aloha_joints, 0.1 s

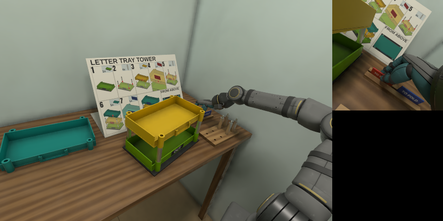R joints 107 46 82 100 -20 33 -15, 472 -260 40, 21 24 -95, 96 -21 16, 1, tips 13 31 105, 21 44 106, 6 44 106. Torso joints 326. Camera 172 360 450, 52 -68 -51, -75 -66 12
[1.861, 0.801, 1.427, 1.753, -0.343, 0.579, -0.265, 0.01, 0.013, 0.031, 0.105, 0.021, 0.044, 0.106, 0.006, 0.044, 0.106, 0.326]

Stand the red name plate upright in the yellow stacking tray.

[1.863, 0.739, 1.457, 1.695, -0.310, 0.657, -0.217, 0.00, 0.014, 0.043, 0.100, 0.019, 0.039, 0.103, 0.005, 0.039, 0.103, 0.326]
